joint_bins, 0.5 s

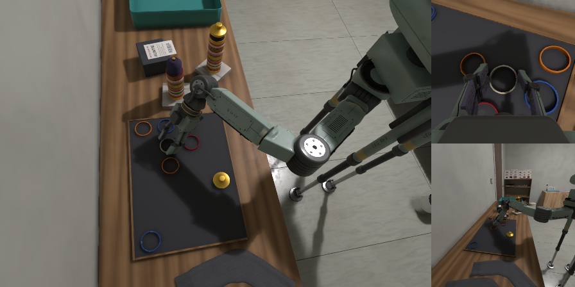R joints -39 98 92 94 122 86 101, 898 7 32, 55 34 -76, 41 -91 -11, 59. Torso joints 559. Base. Camera 881 383 841, -17 -39 -91, -98 20 9

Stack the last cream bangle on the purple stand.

128 135 122 128 121 132 133 119 128 128 128 128
